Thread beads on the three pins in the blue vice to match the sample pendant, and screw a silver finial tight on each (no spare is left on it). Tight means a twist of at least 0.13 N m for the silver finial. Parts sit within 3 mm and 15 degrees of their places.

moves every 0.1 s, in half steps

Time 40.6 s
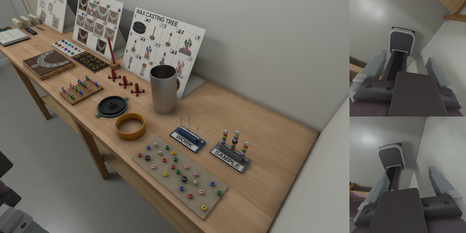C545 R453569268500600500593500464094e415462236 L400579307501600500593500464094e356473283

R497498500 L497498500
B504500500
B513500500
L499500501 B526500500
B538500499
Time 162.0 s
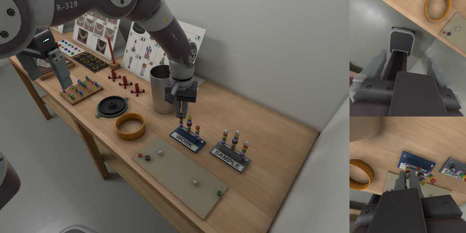C545 R504625377500600500596500473012e473520338 L420579359501600500593500464094e376473335

R497502500500608500500
R497502500500606500500
R497502500501606499500
R499502499501608499500
R499502499503608500500
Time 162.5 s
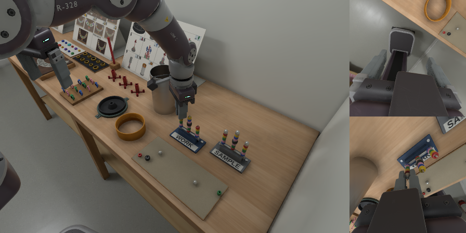C545 R504625377500600500527500404012e472520338 L420579360501600500593500464094e376473335

R499502499503606500500
R499502499500606500500
R499502499500608500500
R499502499501608499500
R499502499501608499500
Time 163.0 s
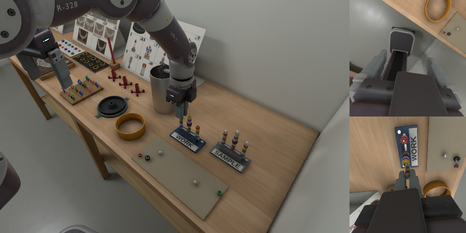C545 R504626377500600500433500426012e472520338 L420579360501600500593500464094e376473335

R499502499501606499500
R499502499501608499500
R499502499500606500500
R499502499500606500500
R499500499501600499500
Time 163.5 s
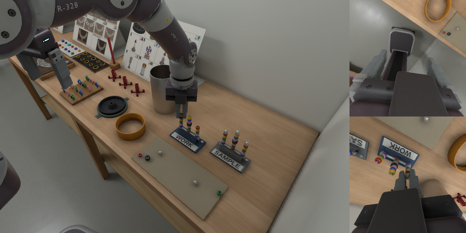C545 R504626377500600500402500517012e473520338 L420579360501600500593500464094e376473335

R499500499501562499500
R499500499501522499500
hold
R499500499500500500500
hold
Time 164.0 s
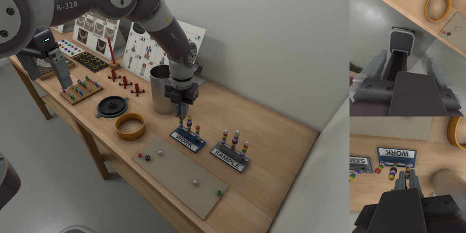C545 R504626377500600500410500544012e473520338 L420579360501600500593500464094e376473335

hold
R499498499
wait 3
R499498499500454500507
R499500499500408500500
R497500500500394500500
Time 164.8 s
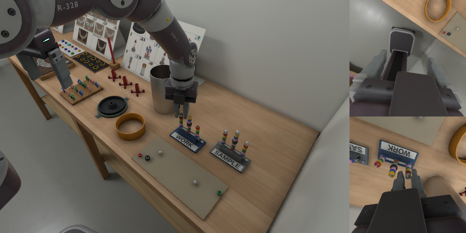C545 R504626377500600500401500511019e473520338 L420579360500600500593500464094e376473335

R496498499500392500500
R496498499500390500500
R499498499500392500500
R499496499500392500500
R499496499500392500500
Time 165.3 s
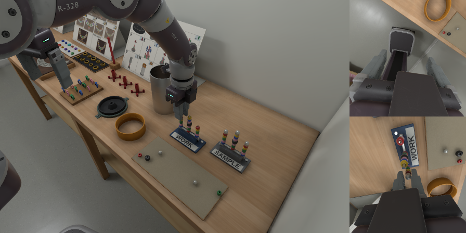C545 R504626378500600500432500427019e473520338 L420579360501600500593500464094e376473335

R496498499500390500500
R496498499500392500500
R499498499500392500500
R499498499499392499500
R497498497499392499500
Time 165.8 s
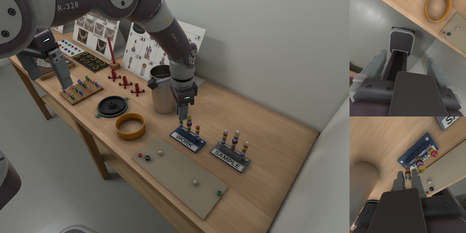C545 R504626378500600500539500408019e472520338 L420579360500600500593500464094e376473335

R496498499500392500500
R497498500499392501500
R499496499499390501500
R499496499500392500500
R499498499500390500500
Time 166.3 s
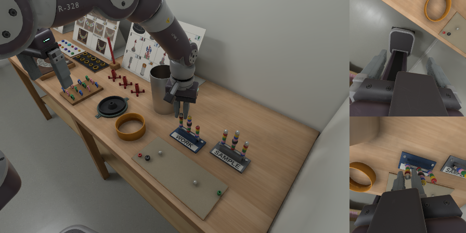C545 R504626378500600500599500487019e473520338 L420579360500600500593500464094e376473335

R496498499500392500500
R496498499500392500500
R499496499501392499500
R499498499501392499500
R497498497499392499500
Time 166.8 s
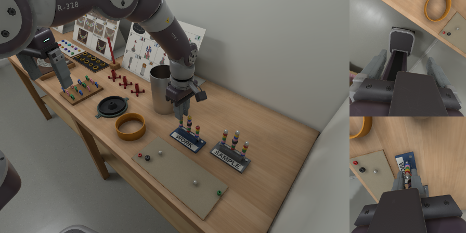C545 R504626378500600501561500579019e473520338 L420579360500600500593500464094e376473335

R496498499499390499500
R497496500500392500500
R499498499500392500500
R499498499500390500500
R499498499500398500500
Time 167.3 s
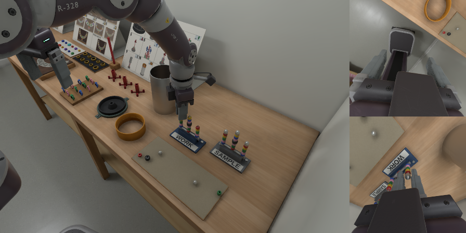C545 R504626377500600500463500593019e472520338 L420579360500600500593500464094e376473335

R497496500500438500500
R496496499500478500500
hold
R499498499500502500491
R499498499
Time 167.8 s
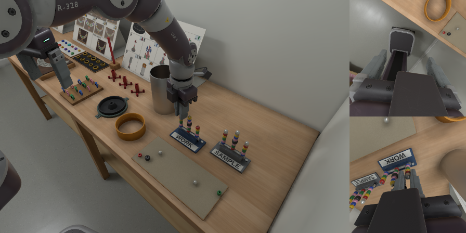C545 R504626377500600500438500579014e473520338 L420579360500600500593500464094e376473335

hold
hold
R497498500501546499497
R497498500501592499500
R497498500500608500500
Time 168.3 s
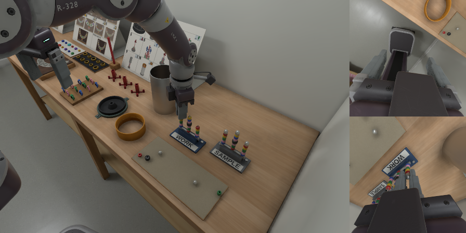C545 R504626377500600500479500598012e472520338 L420579360500600500593500464094e376473335

R497498500500608500500
R497498500501608499500
R497498500501608499500
R497498500500608500500
R497498500500608500500
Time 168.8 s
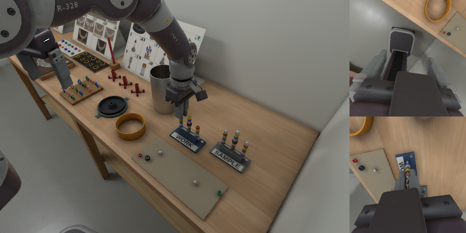C545 R504626377500600500574500567012e472520338 L420579360500600500593500464094e376473335

R497498500500608500500
R497498500501608499500
R497498500501608499500
R497498500501608501500
R497498500501608501500
